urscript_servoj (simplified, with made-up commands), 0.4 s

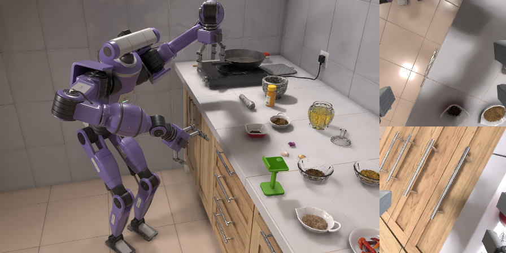R joints 117 81 -99 118 -66 24 -121, 570 -40 946, 21 69 -69, 17 67 72, 125. L joints 161 95 -91 114 -53 110 -123, 424 242 1236, 0 0 -100, 0 100 0, 128. Torso joints 388. Camera 1377 -1047 1751, -56 68 -47, 77 64 0
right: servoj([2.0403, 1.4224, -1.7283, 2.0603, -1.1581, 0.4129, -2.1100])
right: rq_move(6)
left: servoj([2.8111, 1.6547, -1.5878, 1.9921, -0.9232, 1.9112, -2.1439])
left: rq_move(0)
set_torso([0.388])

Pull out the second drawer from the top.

right: servoj([1.7061, 1.2922, -1.7241, 2.0037, -1.3008, -0.0860, -2.1400])
right: rq_move(145)
